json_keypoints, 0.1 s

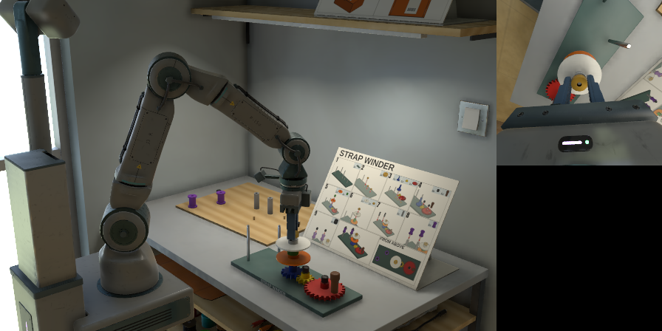R 422 -210 143, 0 0 -100, 78 62 0, 28. Base. Camera -577 -1307 793, 59 75 -30, 79 -62 -1
{"arm": {"points": [422.2, -210.1, 262.6, 403.3, -224.8, 142.6, 440.9, -194.9, 142.7]}, "base": [0.0, 0.0, 0.000]}

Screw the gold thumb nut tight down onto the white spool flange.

{"arm": {"points": [422.0, -210.1, 262.5, 400.5, -213.9, 142.5, 443.5, -205.9, 142.6]}, "base": [0.0, 0.0, 0.001]}
